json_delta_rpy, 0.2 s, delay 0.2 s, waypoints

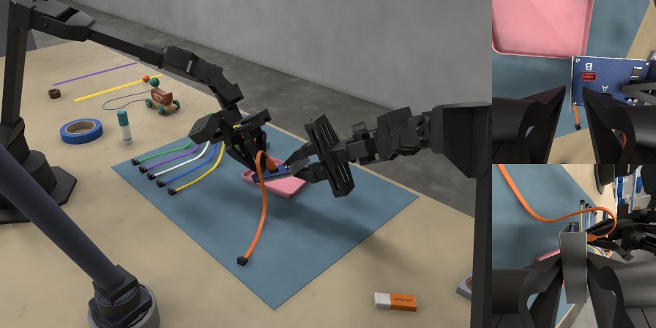R 393 -24 904, -11 85 -51, 0 51 86, 17. L 374 47 886, 2 -52 -85, 12 -84 52, 21. Camera -178 -422 1350, 63 57 -53, 66 -75 -3

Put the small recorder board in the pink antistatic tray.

{"right": {"position": {"x": 0.0, "y": -0.8, "z": -1.0}, "rotation": {"roll": -0.4, "pitch": -0.3, "yaw": 0.4}, "grip": 0.10}, "left": {"position": {"x": -3.3, "y": -4.2, "z": -7.1}}}
